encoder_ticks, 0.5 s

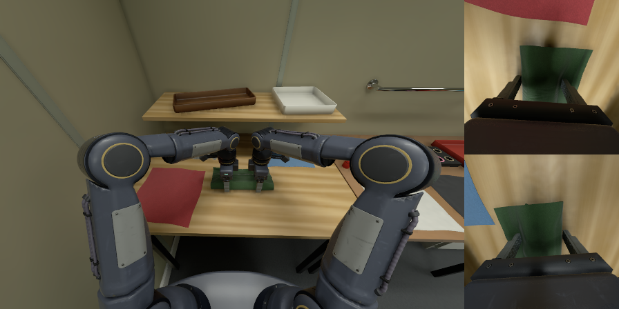R joints -12 32 10 92 -26 67 -55, 475 -109 17, 0 0 -100, -100 3 0, 86. L joints -23 40 9 85 -25 69 -50, 477 20 16, 0 1 -100, 100 -3 0, 83. Torso joints 309. Base. Head 0 42. Camera 56 0 549, 74 0 -67, 0 -100 0
1915,2407,2165,3091,1751,2812,1421,86,1792,2498,2153,3010,1762,2833,1484,83,309,0,0,2048,2047,2527

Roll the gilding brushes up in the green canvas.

1910,2399,2164,3105,1746,2807,1430,80,1790,2492,2154,3021,1762,2830,1489,74,309,0,0,2048,2047,2528
